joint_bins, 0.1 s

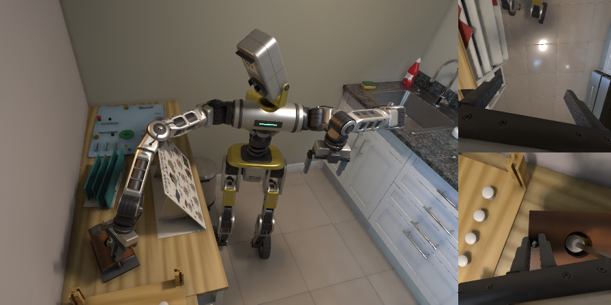R joints 99 48 -125 49 -82 56 43, 596 -524 105, 28 -25 -93, -66 -75 0, 16. L joints 132 45 -101 108 -57 99 -117, 364 174 345, 0 0 -100, 0 100 0, 110. Torso joints 479. Base. Camera 1107 -213 1047, -75 5 -66, -1 100 8

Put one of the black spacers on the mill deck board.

128 128 128 128 128 128 128 62 128 128 128 128 128 128 128 255 128 128 128 128
